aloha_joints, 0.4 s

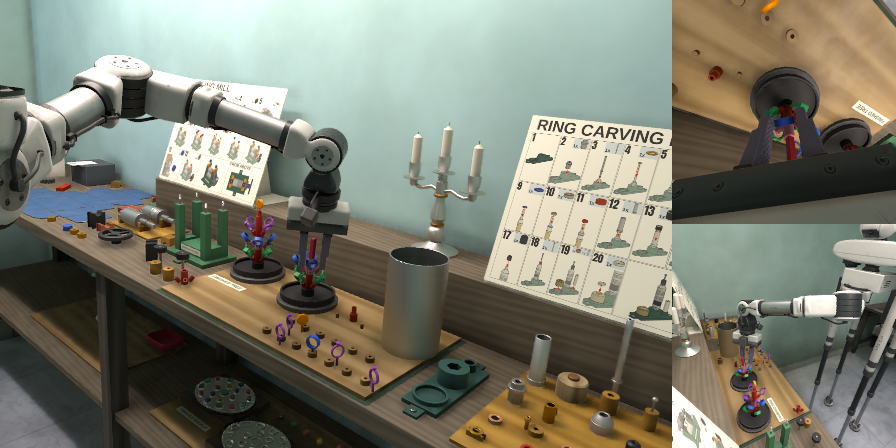R joints -32 107 103 98 85 81 -103, 771 -106 107, 12 16 -98, -62 78 6, 28. Torso joints 679. Camera -34 -705 461, 80 54 -27, 58 -81 7
[-0.554, 1.872, 1.797, 1.716, 1.479, 1.408, -1.798, 0.25, 0.679]

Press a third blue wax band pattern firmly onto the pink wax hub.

[-0.513, 1.896, 1.789, 1.727, 1.473, 1.432, -1.862, 0.25, 0.679]
